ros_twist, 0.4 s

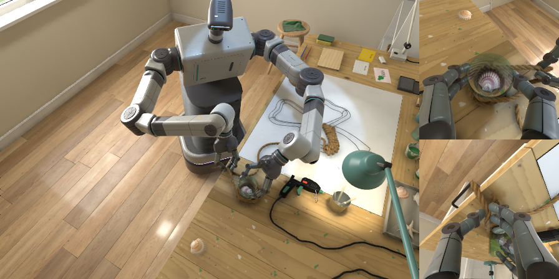R 705 -105 46, 31 2 -95, -10 100 -1, 5, tips 0 -14 147, 12 7 148, -12 9 148. L 819 -63 62, 13 -72 -68, -99 -17 0, 66, tips 0 43 145, 12 -39 146, -12 -40 147. Camera 1262 -301 945, -62 14 -77, 26 96 -4

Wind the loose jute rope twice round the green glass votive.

right_twist: {linear: {x: 0.000, y: 0.005, z: -0.001}, angular: {x: 0.00, y: 0.00, z: -0.05}}
right_gripper: {position: 0.000}
right_thumb: {thumb_x: 0.000, thumb_y: 0.000, thumb_z: 0.000}
right_index: {index_x: 0.000, index_y: 0.000, index_z: 0.000}
right_middle: {middle_x: 0.000, middle_y: 0.000, middle_z: 0.000}
left_twist: {linear: {x: 0.000, y: 0.000, z: 0.000}, angular: {x: 0.00, y: 0.00, z: 0.00}}
left_gripper: {position: 0.051}
left_thumb: {thumb_x: 0.000, thumb_y: 0.000, thumb_z: 0.000}
left_index: {index_x: 0.000, index_y: 0.000, index_z: 0.000}
left_middle: {middle_x: 0.000, middle_y: 0.000, middle_z: 0.000}
